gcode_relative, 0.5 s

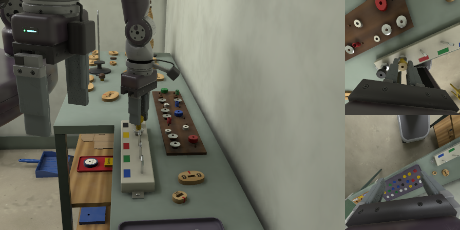R 353 -216 264, 0 0 -100, 0 100 0, 94. L 335 204 76, -1 0 -100, -28 -96 0, 25. Base. Camera 572 -602 442, -17 91 -39, 98 20 5

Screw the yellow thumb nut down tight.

T1 G91 G1 X-0.4 Y0.0 Z0.1
T2 G91 G1 X0.0 Y-0.1 Z-0.9 A-0.4 B-0.2 C-51.8 S0.0
